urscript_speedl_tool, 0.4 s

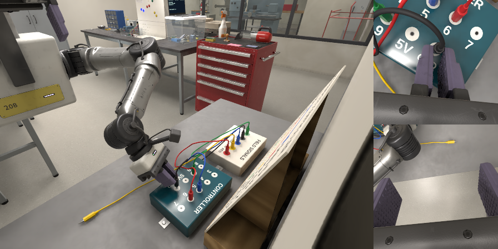R -272 52 356, 31 91 -28, -67 0 -75, 94. L -48 403 347, 61 77 -18, -29 1 -96, 10. Camera 481, 0 55 83, 100 0 0

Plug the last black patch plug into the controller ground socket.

speedl(in_tool([0.000, 0.000, 0.000, 0.00, 0.00, 0.00]), a=5) # right
rq_move(0) # right
speedl(in_tool([-0.007, 0.001, 0.007, -0.01, -0.26, -0.01]), a=5) # left
rq_move(255) # left
